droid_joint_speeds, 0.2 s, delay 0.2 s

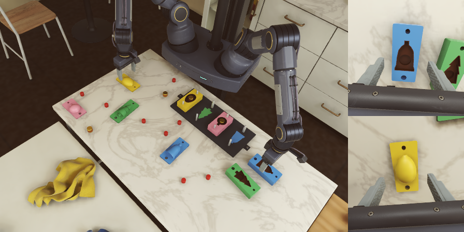R joints 28 30 23 121 -53 41 -48, 378 -261 930, 0 -1 -100, 99 -12 0, 76. L joints 17 39 -33 85 7 48 30, 423 518 934, 0 0 -100, 97 -23 0, 78. Torso joints 591. Base. Camera 1134 477 1956, -52 -31 -79, -57 82 5

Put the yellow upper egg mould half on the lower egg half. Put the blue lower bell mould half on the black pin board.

[-0.02, 0.05, -0.04, 0.00, -0.06, -0.04, 0.05, 0.31, 0.02, 0.04, 0.01, 0.01, 0.02, -0.04, 0.01, 0.29, -0.001, 0.000, 0.000, 0.00]
